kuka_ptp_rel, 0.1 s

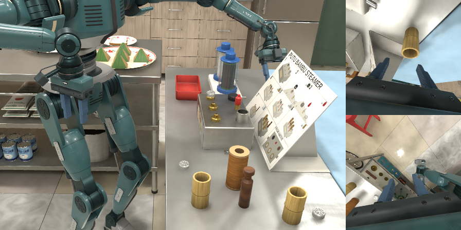R joints 113 81 -122 136 -95 81 137, 302 -301 201, 0 0 -100, -99 -15 0, 47. L joints 84 66 -114 53 -36 48 -73, 547 528 126, 46 -34 -82, 59 81 0, 73. Torso joints 447. Base. Camera 1038 -844 676, -53 71 -47, 79 61 3

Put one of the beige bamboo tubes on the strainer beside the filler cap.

R: PTP_REL {A1 0.00, A2 -0.08, A3 0.00, A4 -0.04, A5 0.03, A6 -0.01, A7 0.03}
L: PTP_REL {A1 -1.75, A2 -1.21, A3 0.84, A4 -2.59, A5 1.42, A6 0.56, A7 -1.68}
